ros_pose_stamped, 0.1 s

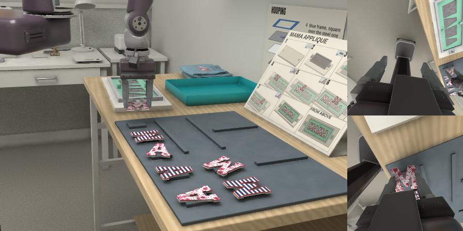R 178 -375 73, 0 0 -100, 47 -88 0, 55. L 347 41 329, 0 0 -100, 0 -100 0, 94. Base. Camera -786 -782 386, 91 28 -32, 31 -95 3
right_pose: {position: {x: 0.1783, y: -0.3747, z: 0.0726}, orientation: {x: 0.971, y: 0.240, z: 0.000, w: 0.001}}
right_gripper: {position: 0.0547}
left_pose: {position: {x: 0.3469, y: 0.0407, z: 0.3286}, orientation: {x: -1.000, y: 0.000, z: 0.000, w: 0.001}}
left_gripper: {position: 0.0940}
base: {forward: 0.0000, left: 0.0000, turn_left: 0.000}

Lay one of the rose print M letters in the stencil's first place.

right_pose: {position: {x: 0.2234, y: -0.3682, z: 0.0888}, orientation: {x: 0.985, y: 0.172, z: 0.000, w: 0.001}}
right_gripper: {position: 0.0536}
left_pose: {position: {x: 0.3473, y: 0.0407, z: 0.3286}, orientation: {x: -1.000, y: 0.000, z: 0.000, w: 0.001}}
